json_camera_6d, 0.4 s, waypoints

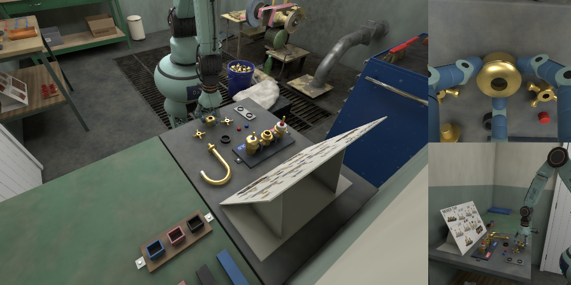R -14 -98 885, 0 70 72, 99 -9 8, 40, tips 0 -29 145, 24 14 145, -24 13 145. Base. Camera 600, 0 -69 -72
{"arm": {"position": [-0.014, -0.098, 0.885], "rotation": [-0.121, -0.710, 0.693, 0.993, -0.090, 0.081], "gripper": 0.040, "thumb": [0.000, -0.029, 0.145], "index": [0.024, 0.014, 0.145], "middle": [-0.024, 0.013, 0.145]}, "base": [0.000, 0.000, 0.000]}

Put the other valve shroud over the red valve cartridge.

{"arm": {"position": [0.095, -0.142, 0.789], "rotation": [-0.102, -0.713, 0.693, 0.995, -0.077, 0.067], "gripper": 0.025, "thumb": [0.000, -0.013, 0.139], "index": [0.003, 0.001, 0.134], "middle": [-0.003, 0.001, 0.135]}, "base": [0.000, 0.000, 0.000]}
